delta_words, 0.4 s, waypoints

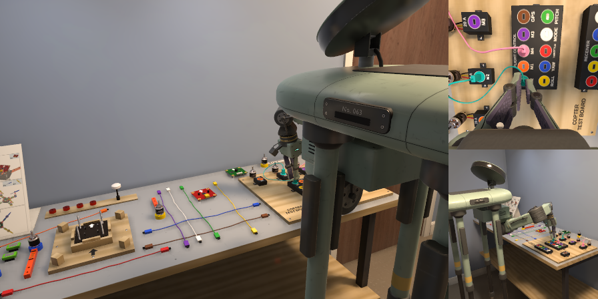R 250 473 1091, 18 98 8, 38 1 -93, 7. Base. Camera 539, -1 31 95, 100 5 0

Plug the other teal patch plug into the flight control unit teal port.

R right 1 down 9 tipaway 0 close 2 B500500500
